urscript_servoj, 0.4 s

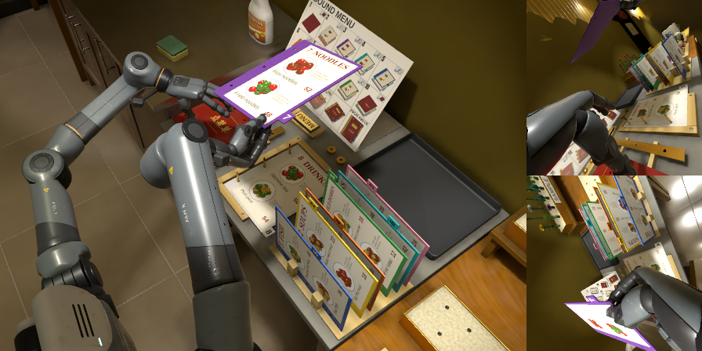R joints 143 28 -82 68 -94 72 46, 523 215 401, 89 43 17, 27 -17 -95, 0, tips 17 40 123, 24 53 124, 6 53 123, -13 52 120. L joints 6 99 -8 62 -17 71 101, 535 531 144, 37 -32 -87, -65 58 -49, 96, tips 17 13 122, 29 -106 123, 6 -107 125, -18 -107 121. Torso joints 450. Base. Camera 222 -327 1042, 30 53 -79, 87 -50 -1
servoj([2.4893, 0.4914, -1.4293, 1.1875, -1.6440, 1.2494, 0.8093]) # right
rq_move(255) # right
set_thumb([0.017, 0.040, 0.123]) # right
set_index([0.024, 0.053, 0.124]) # right
set_middle([0.006, 0.053, 0.123]) # right
set_ring([-0.013, 0.052, 0.120]) # right
servoj([0.1035, 1.7337, -0.1398, 1.0840, -0.2922, 1.2405, 1.7619]) # left
rq_move(0) # left
set_thumb([0.017, 0.013, 0.122]) # left
set_index([0.029, -0.106, 0.123]) # left
set_middle([0.006, -0.107, 0.125]) # left
set_ring([-0.018, -0.107, 0.121]) # left
set_torso([0.450])
set_base([0.000, 0.000, 0.0000])

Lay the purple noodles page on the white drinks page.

servoj([2.4469, 0.4684, -1.5306, 1.4084, -1.7482, 1.1764, 1.1042]) # right
set_thumb([0.023, 0.075, 0.102]) # right
set_index([0.022, 0.032, 0.113]) # right
set_middle([0.006, 0.044, 0.119]) # right
set_ring([-0.013, 0.050, 0.119]) # right
servoj([0.1031, 1.7338, -0.1393, 1.0854, -0.2924, 1.2394, 1.7624]) # left
